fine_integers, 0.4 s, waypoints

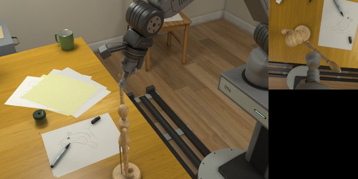R 641 -18 349, 34 -3 -94, 32 -94 15, 40. Camera 916 589 857, -36 -70 -62, -88 47 -2
64146,-1815,34949,29588,5280,5165,4000

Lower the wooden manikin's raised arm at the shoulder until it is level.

63715,-3674,32901,29577,5274,5207,4000
